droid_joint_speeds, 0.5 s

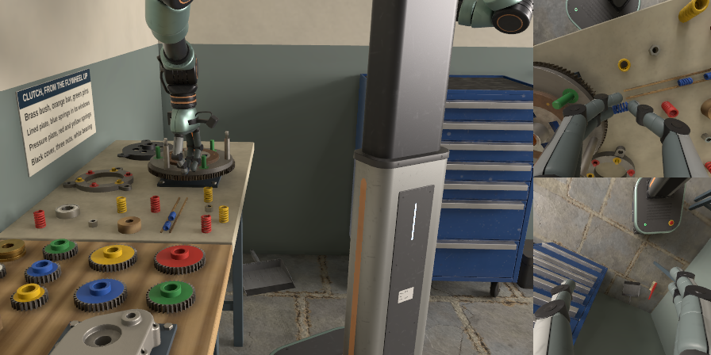R joints -23 51 132 46 -96 -58, 301 -338 227, 0 0 -100, 0 100 0, 126, tips 0 -75 146, 12 74 147, -12 74 147. L joints -51 55 116 39 -56 -23, 186 402 84, 1 -2 -100, -67 74 -3, 12, tips 0 16 145, 12 -7 145, -12 -19 147. Torso joints 917. Base. Camera -925 785 455, 83 -45 -32, -47 -88 1

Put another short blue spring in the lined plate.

[0.00, -0.01, 0.00, 0.00, -0.01, -0.01, 0.00, 0.000, 0.000, 0.000, 0.000, 0.000, 0.000, 0.000, 0.000, 0.000, 0.84, -0.93, 0.05, -0.44, -1.08, -0.43, 1.00, 0.000, 0.000, 0.000, 0.000, 0.000, 0.000, 0.000, 0.000, 0.000, 0.000, 0.000, 0.000, 0.000]
